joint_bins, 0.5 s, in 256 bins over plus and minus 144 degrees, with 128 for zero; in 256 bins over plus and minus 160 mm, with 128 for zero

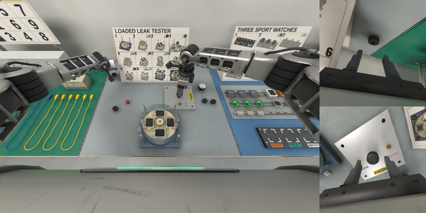R joints 75 25 -94 76 -101 77 -22, 503 -118 72, 0 0 -100, 97 -26 0, 60. L joints 68 31 -91 48 -133 38 57, 692 325 62, 65 17 -74, -26 97 -1, 54. Torso joints 469. Base. Head 0 58. Camera 109 0 528, 53 0 -85, 0 -100 0

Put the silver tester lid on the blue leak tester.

128 128 128 128 128 128 128 139 127 127 128 126 127 127 129 125 128 128 128 128 128 128
